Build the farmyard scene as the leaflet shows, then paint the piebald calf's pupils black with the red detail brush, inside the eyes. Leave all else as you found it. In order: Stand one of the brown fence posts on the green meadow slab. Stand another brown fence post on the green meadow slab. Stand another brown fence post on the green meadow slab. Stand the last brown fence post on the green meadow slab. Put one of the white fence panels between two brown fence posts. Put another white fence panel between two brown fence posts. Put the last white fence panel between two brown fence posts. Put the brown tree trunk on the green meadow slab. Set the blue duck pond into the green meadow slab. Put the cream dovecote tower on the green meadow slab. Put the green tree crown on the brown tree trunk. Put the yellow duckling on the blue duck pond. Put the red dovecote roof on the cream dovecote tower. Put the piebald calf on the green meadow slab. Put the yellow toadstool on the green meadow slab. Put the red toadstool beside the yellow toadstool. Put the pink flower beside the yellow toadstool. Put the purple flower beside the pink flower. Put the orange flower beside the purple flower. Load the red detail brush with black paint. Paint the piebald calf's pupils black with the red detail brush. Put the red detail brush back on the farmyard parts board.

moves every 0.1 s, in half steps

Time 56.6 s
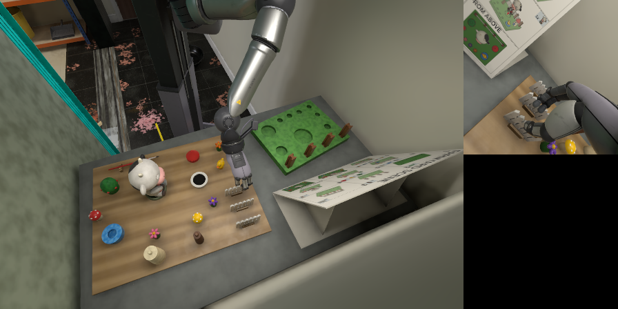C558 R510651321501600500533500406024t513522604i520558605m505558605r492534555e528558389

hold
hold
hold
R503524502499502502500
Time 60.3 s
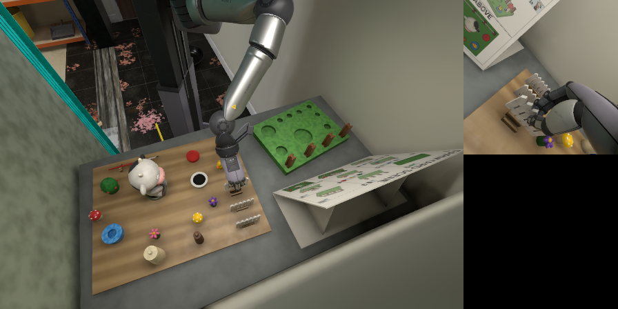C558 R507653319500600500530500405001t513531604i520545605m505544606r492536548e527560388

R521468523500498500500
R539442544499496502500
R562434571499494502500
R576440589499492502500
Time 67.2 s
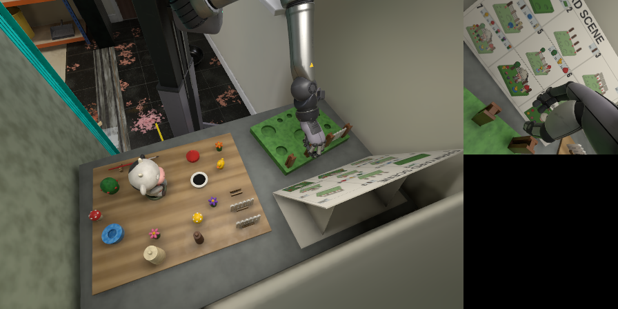C558 R564643344500600499544499410024t513521604i520558605m505558605r492534555e534546412

R393498426500508500500
R393498426500508500500
R392502427500508500500
R393504426500508500500e482520440
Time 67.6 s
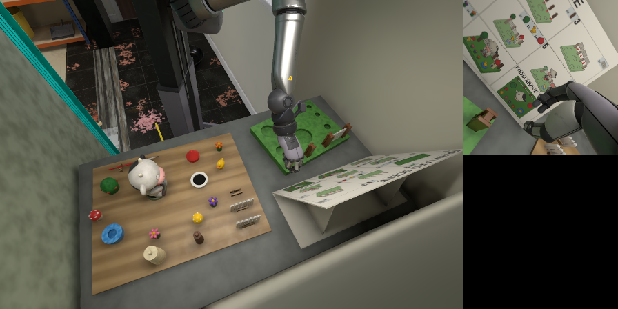C558 R548643332500600499541499409024t513521604i520558605m505558605r492534555e531547403

R393510426500508500500
R393514426500510500500
R393520426500510500500
R395522427498508499500
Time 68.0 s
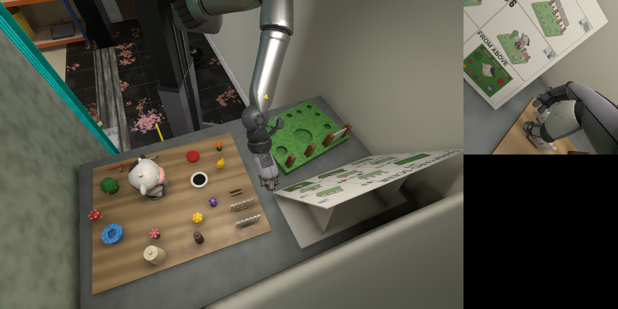C558 R527646317500600500535500406024t513521604i520558605m505558605r492534555e527551391

R404534434498506499500
R419542445498506499500
R447534463
R475518484
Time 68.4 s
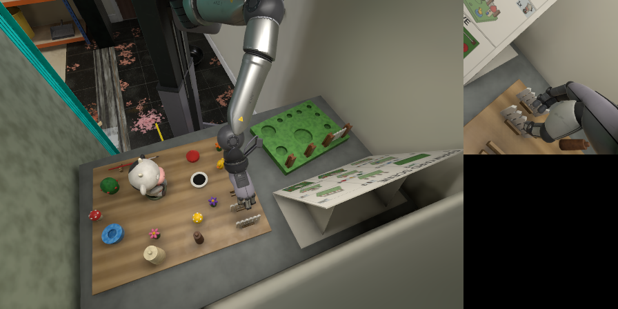C558 R513652307501600500532499405024t513521604i520558605m505558605r492534555e520559380

hold
hold
hold
hold
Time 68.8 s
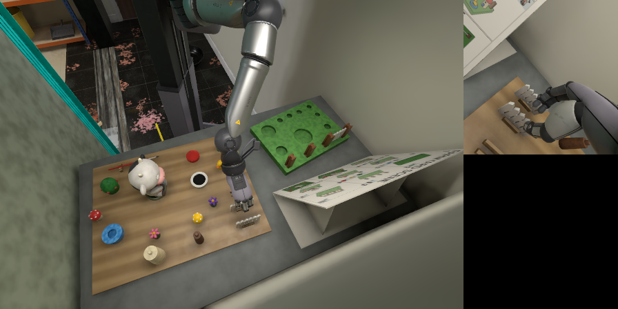C558 R511654306501600499532499405024t513521604i520558605m505558605r492534555e520560379

R500522500502502501500
R500542500
R499548502e502544491
R499536502502500501500e502536494
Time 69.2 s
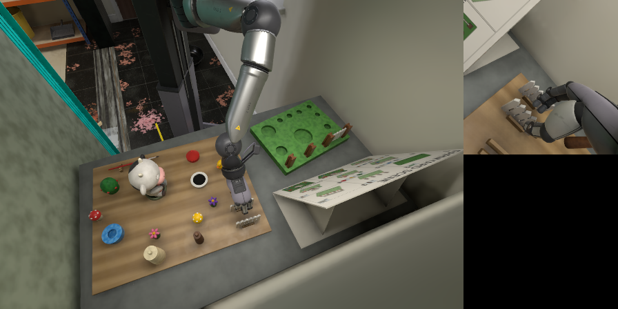C558 R511658306500600500531500405024t513521604i520558605m505558605r492534555e519564378

R500520503e503520500
Re498510496
hold
Rt500504500i500496500m500496500
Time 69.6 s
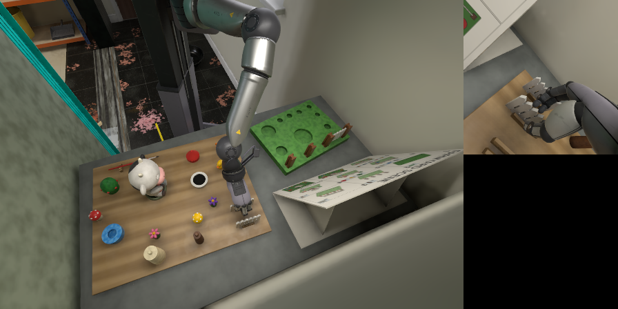C558 R511662306500600501531501405024t513521604i520558605m505558605r492534555e520567378

Rt500505500i500495500m500495500
Rt500505500i500495500m500495500
Rt500504500i500495500m500495500
Rt500504500i500495500m500495500
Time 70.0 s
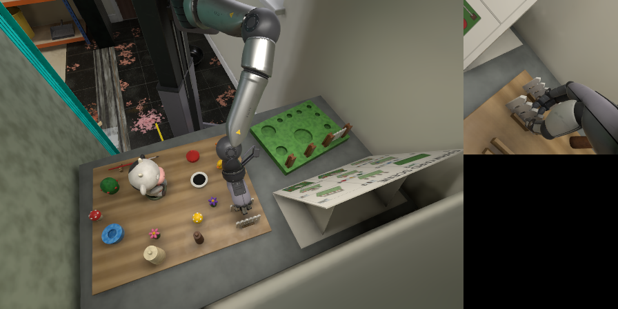C558 R511662306500600501531501405013t513526604i520552605m505552605r492534555e520567378

Rt500504500i500495500m500495500
Rt499504500i500495500m500495500
Rt499504500i500495500m500495500
Rt500504500i500494500m500495500
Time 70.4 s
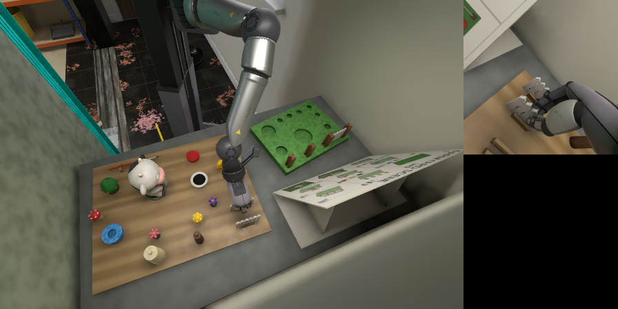C558 R511662306500600501531501405004t513530605i520546606m505546606r492534555e520567378

Rt501503499i499498499m500499499
Rt501509497i499497498m500497498r500500498
Rt501514495i498495497m500495497
R499496502i499497497m500495497r500500497
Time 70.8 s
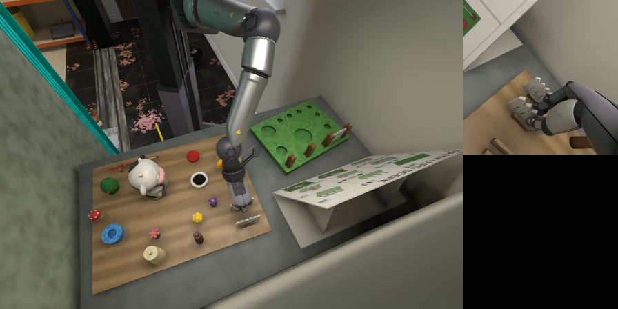C558 R511662306500600501531501405001t513530605i520544606m505545605r492534554e520567378

R499490502t502516495i499494497m499493497
R499478502r500500498
R500456503i498492497r500500498
R500438503
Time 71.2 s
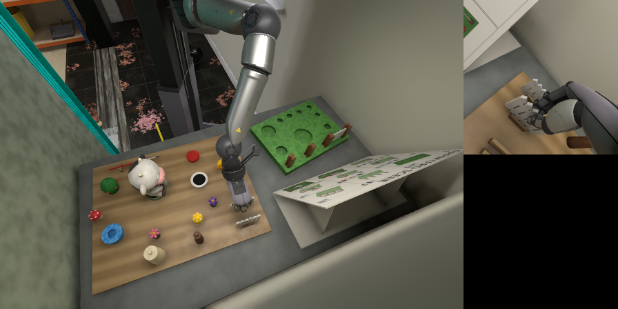C558 R511660306500600501531501405001t513532605i521545606m505545606r492534552e519564378

R500448503r500500498
R499470502
Rr500500498
hold
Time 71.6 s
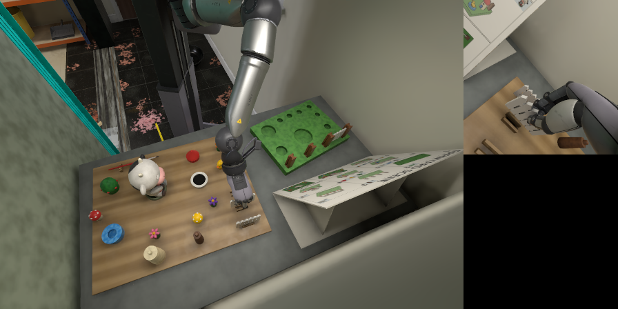C558 R511652306500600501531501405001t513532605i520545606m505545606r492534549e519558379

hold
Rt501514495r500501499
R501482516
R509454539500498500500
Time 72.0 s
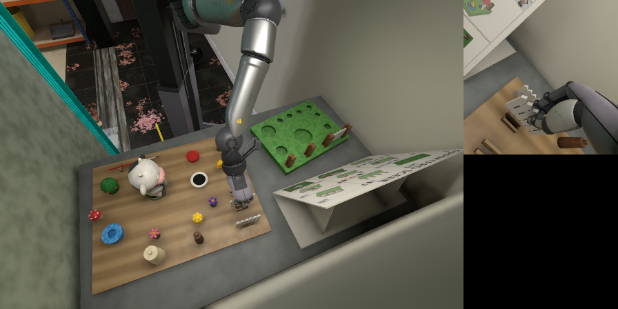C558 R511652306500600501531501405001t513532605i520545606m505545606r492535548e519558380

R516434569499494502500
R522434594499492502500r500501499e542442581
R528442610499492502500
R530452617499492502500
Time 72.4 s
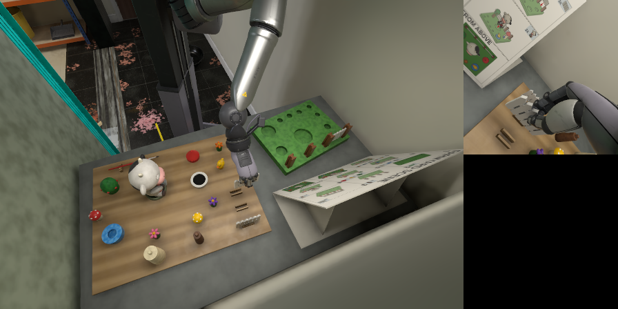C558 R515641320499600500534500406001t513532605i520545606m505545606r492536547e526548392

R539460619500492500500
R547470617500492500500
R560480614500492500500e524476612
R572490608500492503500e521486613
